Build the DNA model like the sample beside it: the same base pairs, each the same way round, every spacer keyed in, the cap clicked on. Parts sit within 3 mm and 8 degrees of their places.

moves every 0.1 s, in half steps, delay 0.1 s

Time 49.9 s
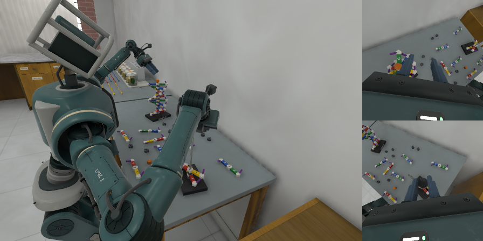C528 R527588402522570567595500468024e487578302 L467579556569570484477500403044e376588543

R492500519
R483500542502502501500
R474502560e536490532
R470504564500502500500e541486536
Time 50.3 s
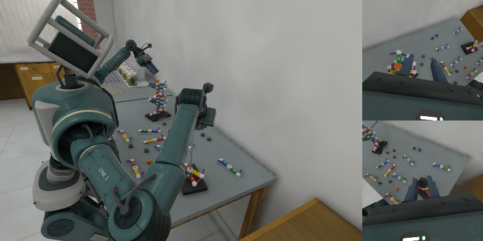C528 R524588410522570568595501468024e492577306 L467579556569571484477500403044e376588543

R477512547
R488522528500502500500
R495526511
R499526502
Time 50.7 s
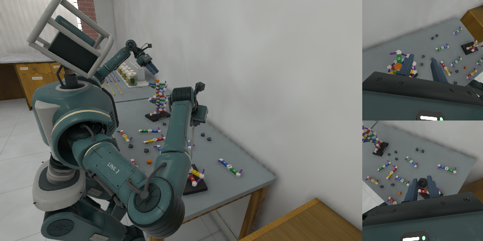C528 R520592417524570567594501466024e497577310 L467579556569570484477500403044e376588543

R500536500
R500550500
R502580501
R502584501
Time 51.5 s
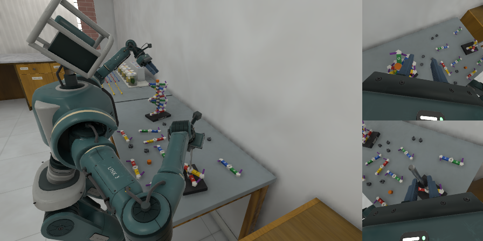C528 R520622416523570567594501467024e493584306 L467579556569570484477500403044e376588543

R500590500
R500586500
R500574500
R500558500e507508505
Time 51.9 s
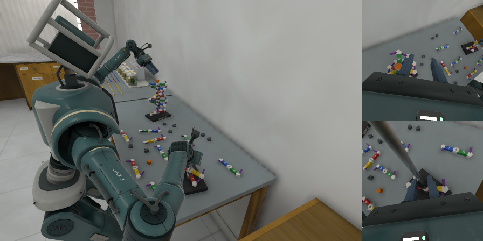C528 R520640416523570567594501467024e493588307 L467579556569570484477500403044e376588543

R500538500
R500520500
R500510500
hold
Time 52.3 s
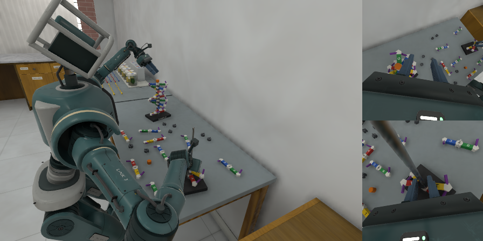C528 R520646416523570567594501467024e494589308 L467579556569570484477500403044e376588543

hold
R500500500500500500520
hold
hold
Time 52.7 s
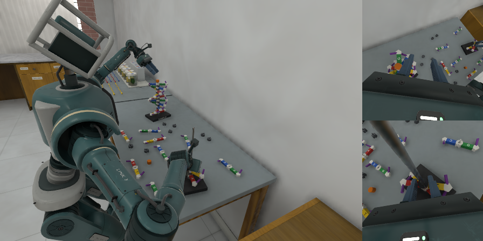C528 R520646416523570567594501467037e494589308 L467579556569570484477500403044e376588543

hold
R499498497
R495486487
R488470475
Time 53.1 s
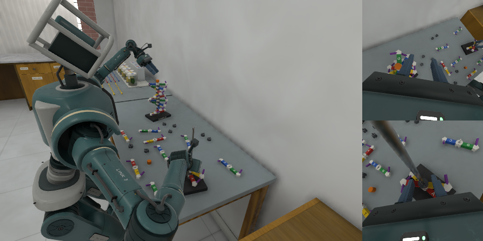C528 R519644415523570567594501467044e493588307 L468579556569571484477500403044e376588543

R477452462500492500500
R467444456500482500500
R458456462500476500500
R453476473500470500500
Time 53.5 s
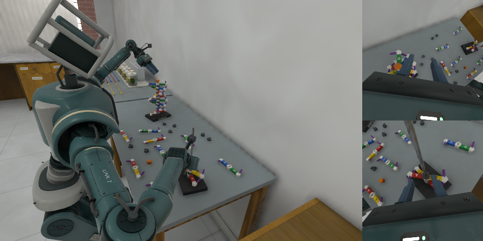C528 R513634407516570570597501477044e482583298 L467579556569570484477500403044e376588543

R447498478500462500500
R444518476500454500500
R445528474500450500500
R445532474502450501500
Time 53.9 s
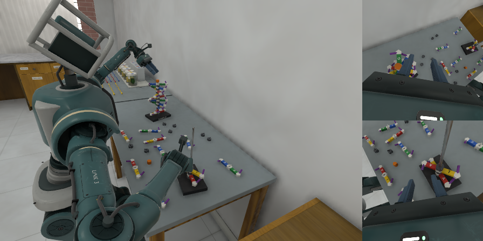C528 R501636401494570571600501508044e476581295 L467579556569570484477500403044e376588543

R439540475502450501500
R439548472500452500500
R443554473498462499500
R450556478500474500500
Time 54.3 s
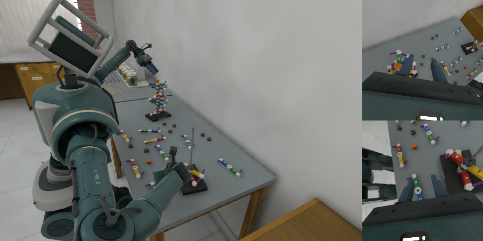C528 R490645396472569566593501538044e477581295 L467579556569570484477500403044e376588543

R469548486500486500500
R487534494
R497518498
hold
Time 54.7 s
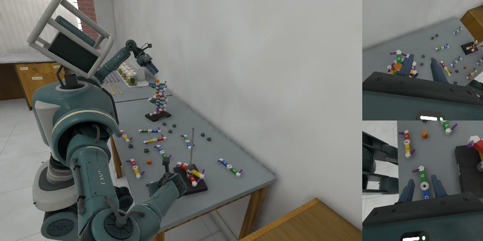C528 R484654393466569564589501546044e478582296 L467579556569570484477500403044e376588543

hold
hold
R500516500500498500500
R499532497
R499536497500498500500
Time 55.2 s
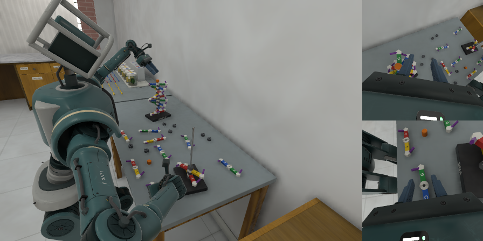C528 R484657393465569563588501547044e480583297 L467579556569570484477500403044e376588543

R498530499501500498471
R499518502
R500506500
hold
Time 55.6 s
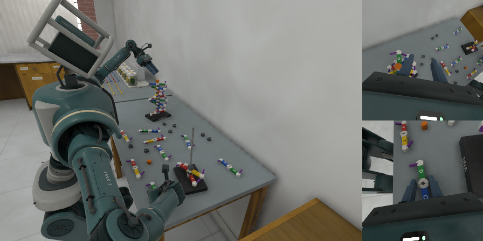C528 R484661393466569564588501547026e481585298 L467579556569570484477500403044e376588543

hold
hold
R501496498
R504480498
R512460496
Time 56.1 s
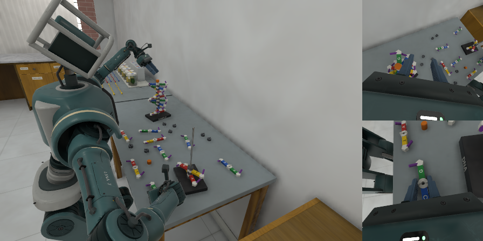C528 R484660393466569564588501547025e480584297 L467579556569570484477500403044e376588543

R535438488499508502500
R560422480499518502500
R581418473500528500500
R594420470500536500500e462490481
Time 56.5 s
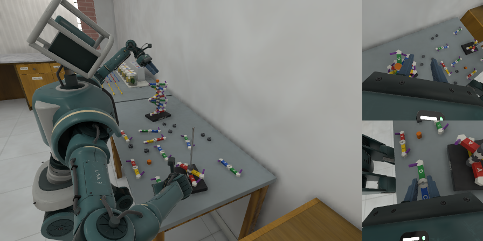C528 R494647390472570566592501538025e473579294 L467579556569570484477500403044e376588543

R599424469500542500500e465492488
R598430468500548500500e471492490
R589440469500552500500
R581446473501552498500
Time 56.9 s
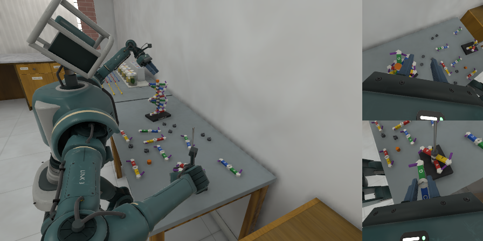C528 R515631383495570571600501506025e466577291 L467579556569570484477500403044e376588543

R575452476501550498500
R572454477500550500500
R570456476500552500500
R567456476500552500500
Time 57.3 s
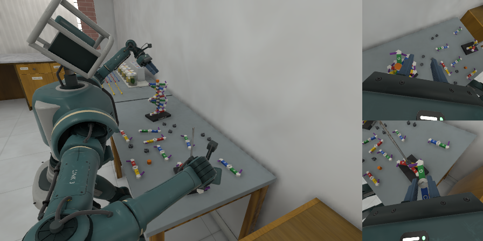C528 R529622379519570569596501473025e464576291 L467579556569570484477500403044e376588543

R567454476500550500500
R567454476500550500500
R570454476502552501500
R574450473502552501500
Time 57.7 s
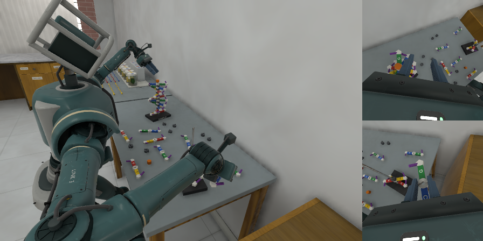C528 R546611373546571554577500436025e468576292 L467579556569570484477500403044e376588543

R584444470500552500500
R593438467500552500500
R597434465500546500500
R597434465498540499500
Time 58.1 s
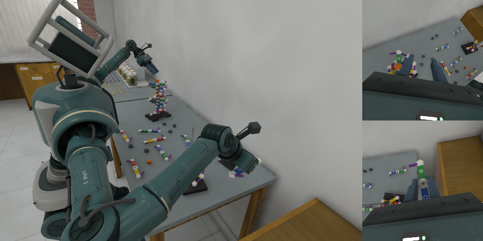C528 R565598366562571534547500412025e482580298 L467579556569570484477500403044e376588543

R586442470498532499500e570508546
R570452476500524500500e557500541
R550464481501514498500e538498529
R532478488499508497500e524500519
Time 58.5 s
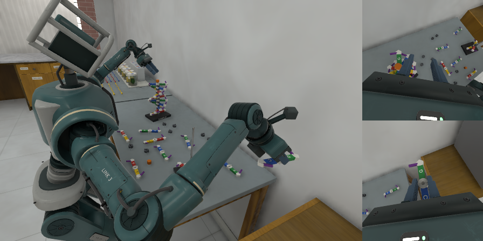C528 R583586360568571519527500404025e494581308 L467579556569570484477500403044e375587543

R516490494498504499500e514500512
R506496499e507498505
Re502498501
hold
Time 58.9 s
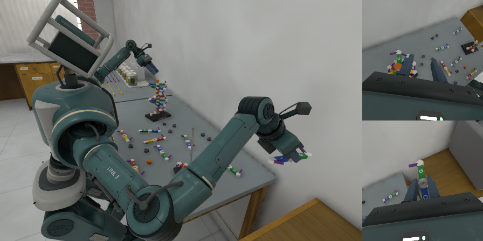C528 R586584359569570517525499403025e496581309 L467579556569570484477500403044e376587543

R499502502
hold
hold
R500502500
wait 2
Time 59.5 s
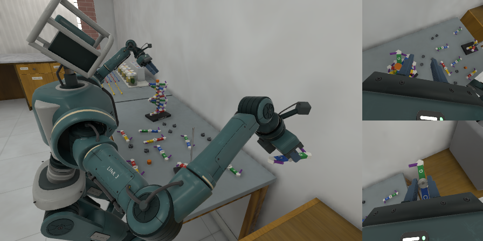C528 R586585359569570517525499403025e496581309 L467579556569570484477500403044e375587543

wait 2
B499503499
B498506498
B498510496
B497513495
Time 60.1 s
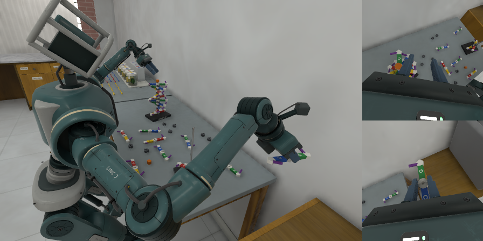C528 R584585360569570517525499403025e494581310 L467579557569571483477500403044e375587545

B496516494
B496519493
B495522492
B495524491
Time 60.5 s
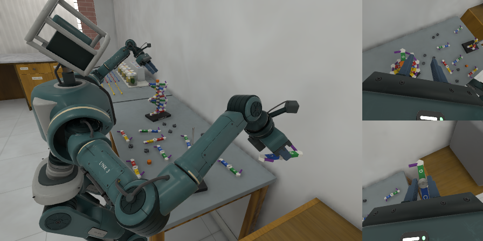C528 R580585362570570516523499403025e489581313 L465579561569571482475500403044e373587550

B494526490
B493529489
B493532489
B493533488
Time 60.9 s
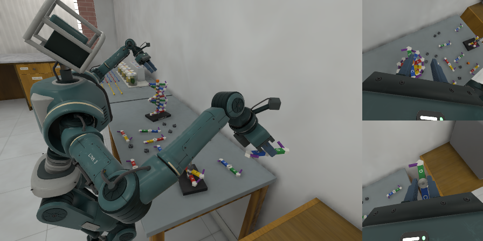C528 R571585366570570514520499402025e478581320 L463579568568571480472500404044e370587560

B492535487
B492536487
B492537486
B492538486
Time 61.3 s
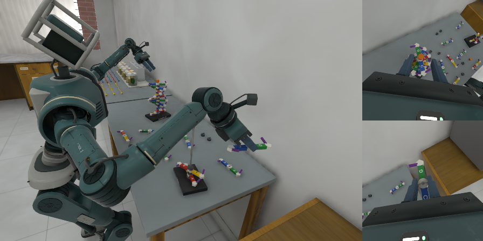C528 R559585371570570511516499401025e465581329 L459579578567571478469500405044e366587573

B491539486
B491540485
B491539485
B492539486
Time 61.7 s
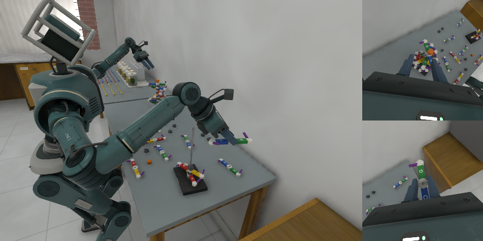C528 R545585379571570507511499401025e447581343 L455579590566570474464500407044e361587592

B492539486
B492538486
B491537486
B492536486
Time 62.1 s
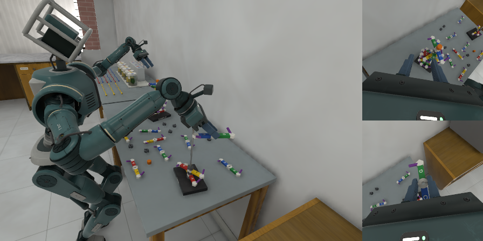C528 R534585386571570505508499400025e437581352 L452579600565570472461500408044e359587603

B492535487
B493532488
B493530489
B494528490
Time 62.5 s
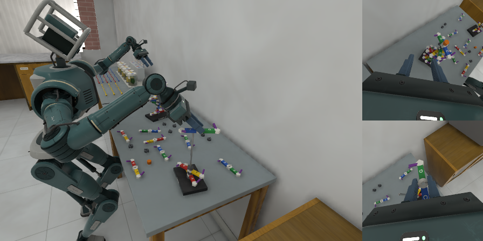C528 R522585394571570502503499400025e422581365 L450579611564570469457500410044e357587620

B494526490
B495524491
B495521492
B496517494
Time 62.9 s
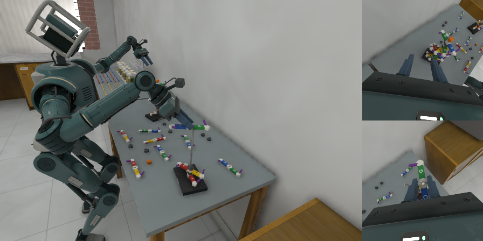C528 R515585399571570500500499400025e414581373 L448579619563570467454500411044e356587629

B497515495
B497512496
B498509496
B499505498
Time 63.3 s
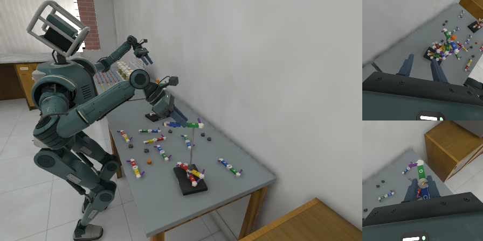C528 R511585402571570499499499400025e411581377 L448579623562570466453500412044e355587634

hold
hold
hold
hold
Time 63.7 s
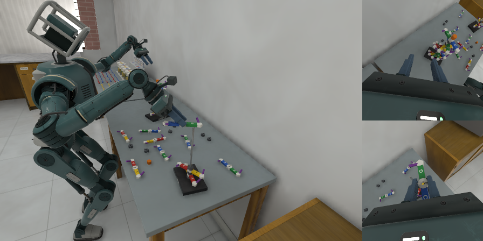C528 R510585402571570498499499400025e410581378 L447579623562570466453500412044e355587635

hold
R514502515
R531506533
R546510549
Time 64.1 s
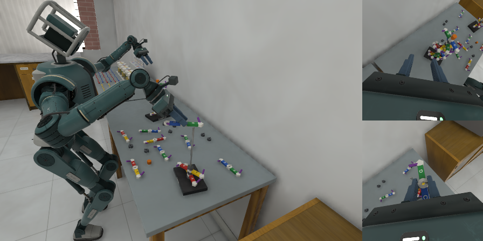C528 R513585406571570499499499400025e414581380 L447579623562570466453500412044e355587635

R550514551
R538522541
R521530522
R507528507
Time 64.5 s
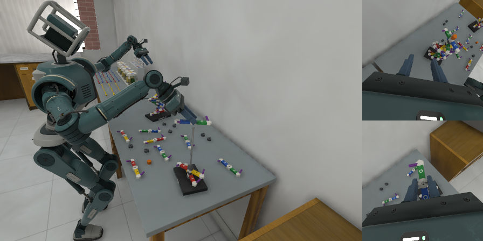C528 R521589414571570498499499400025e421582385 L447579624562571466453500412044e355587635

R503524502
R500528500
R500536500
R500560500
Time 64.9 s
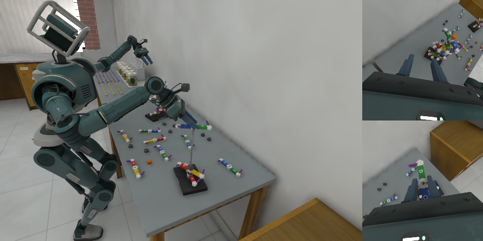C528 R521596415571570498499499400025e420585384 L447579623562570466453500412044e355587635

R500576500
R500586500
R500588500
R499588502
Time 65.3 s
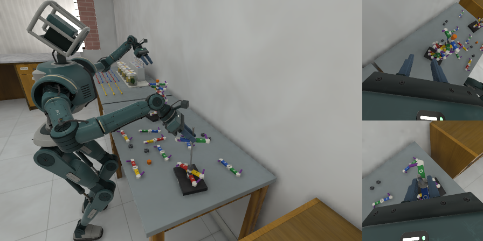C528 R521614415571570498499499400025e417589382 L447579623562570466453500412044e355587635

R499590502
R500590500
R500586500
R500574500e499512502
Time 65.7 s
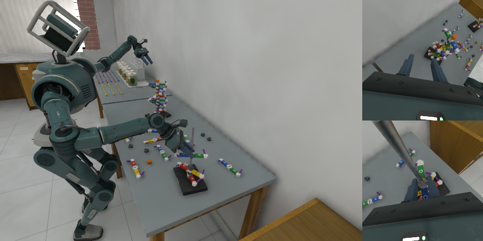C528 R521633415571570499499499400025e415594382 L447579623562570466453500412044e355587635

R499560502
R500538500
R500522500
R500510500
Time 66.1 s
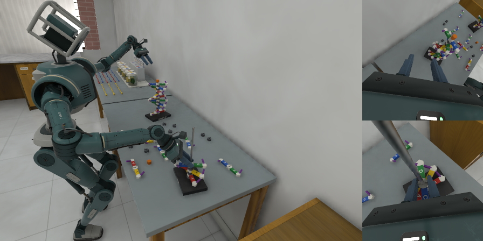C528 R521642415571570499499499400025e415596382 L447579623562571466453500412044e355587635

hold
hold
R499504502500500500520
hold
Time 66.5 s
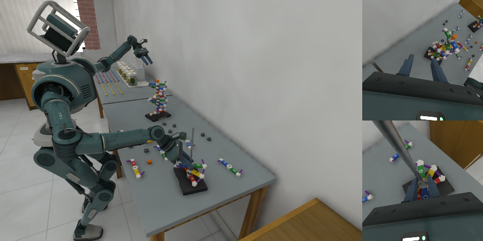C528 R521643415572570499499499400030e415596382 L447579623562570466453500412044e355587635

R500504500501500503500
hold
R497496501
R484484501
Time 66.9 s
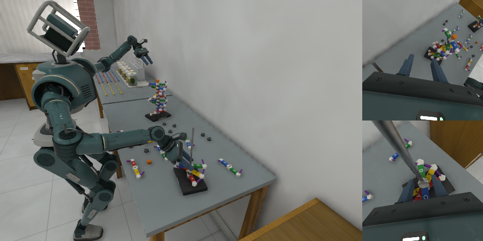C528 R521643415571570499499499400045e415596383 L447579623562571466453500412044e355587635

R467472506500498500500
R444462525500492500500
R425462545500484500500
R415470568500470500500
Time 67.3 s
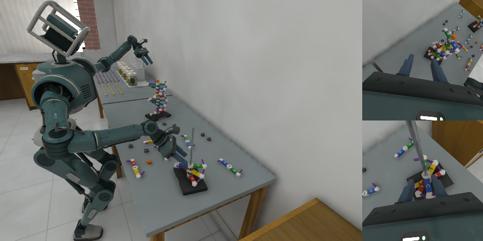C528 R509636420571570503505499400045e408591377 L447579623562570466453500412044e355587635

R413480581500460500500
R421494579500454500500
R431502576500450500500
R437510571502448501500
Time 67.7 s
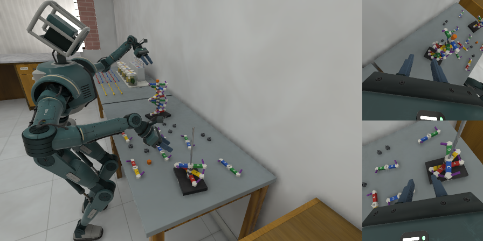C528 R492633437566570526537499407045e400586373 L447579623562570466453500412044e355587635

R440516566502448501500
R439524565500448500500
R436532568500450500500
R430544573500452500500
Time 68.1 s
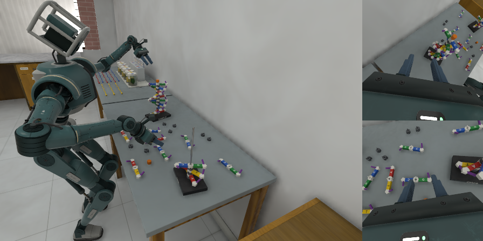C528 R480637449554570547566500425045e398585372 L447579623562570466453500412044e355587635

R428552577500458500500
R435556567502468501500
R452554549500480500500
R472544530500490500500
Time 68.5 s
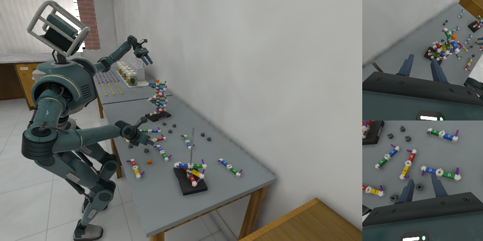C528 R464650465538570560585500447045e401590374 L447579623562570466453500412044e355587635

R488532514
R496518502
hold
hold
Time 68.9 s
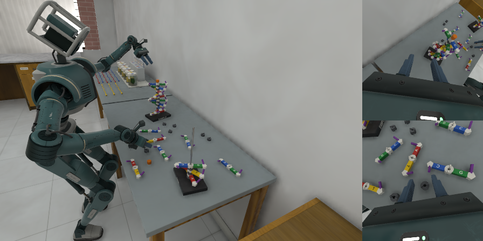C528 R462654466537570561585500448045e401592374 L447579623562570466453500412044e355587635

hold
hold
hold
R501498498
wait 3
R502506501500492500500
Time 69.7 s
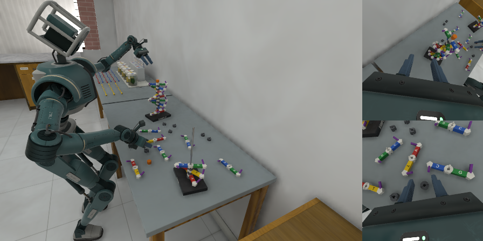C528 R463654466537570561585500448045e401592374 L447579623562570466453500412044e355587635

R499514502500484500500
R499522502500482500500
R499526502500482500500e513506506
R499528502e513504506
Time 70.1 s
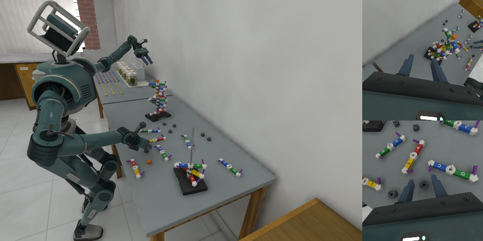C528 R462657466530570565590501457045e403594375 L447579623562570466453500412044e355587635

R500526500500496500470
R498518499
hold
hold
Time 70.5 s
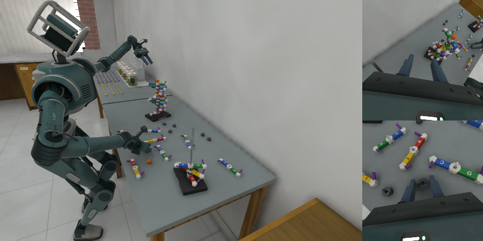C528 R462662466528570566592501460030e404595376 L447579623562570466453500412044e355587635

hold
hold
R500496500
R501482498
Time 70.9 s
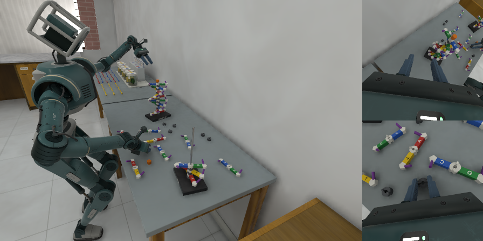C528 R462662466528570566592501460025e404594376 L447579623562570466453500412044e355587635

R507462493
R519438479500504500500
R532422464500506500500
R544416450500510500500
